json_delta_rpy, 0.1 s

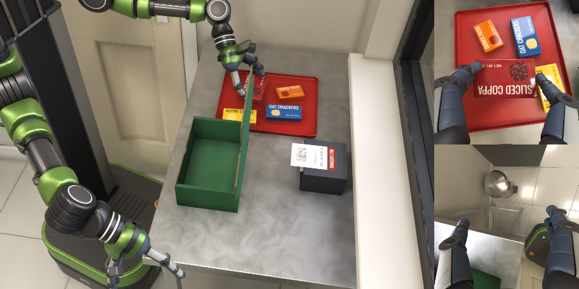R 527 -386 66, 33 -11 -94, -84 -48 -24, 126, tips 0 -75 146, 12 74 147, -12 74 147. L 475 282 61, 59 12 -80, 12 -99 -6, 98, tips 0 59 146, 12 -50 148, -12 -63 146. Base. Camera 860 -677 985, -31 57 -76, 89 46 -1

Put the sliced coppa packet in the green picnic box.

{"left": {"position": {"x": -3.7, "y": -19.1, "z": 11.6}, "rotation": {"roll": -0.2, "pitch": -0.1, "yaw": 0.6}, "grip": 0.66}}
